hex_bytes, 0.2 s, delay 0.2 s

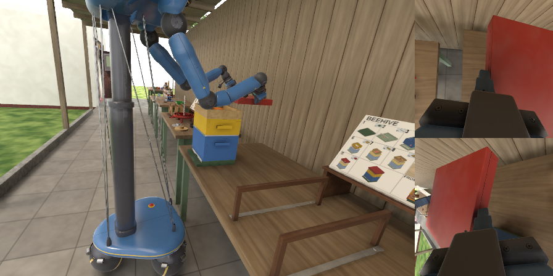R 334 106 1269, 21 60 77, 57 56 -60, 0. L 241 97 1574, 59 81 -2, 18 -16 -97, 0. Base. Camera 1227, 3 29 96, 100 -9 0

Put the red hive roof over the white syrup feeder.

7C17EB7BC800800800FFF7BE82F7CA800800800FFF800800800
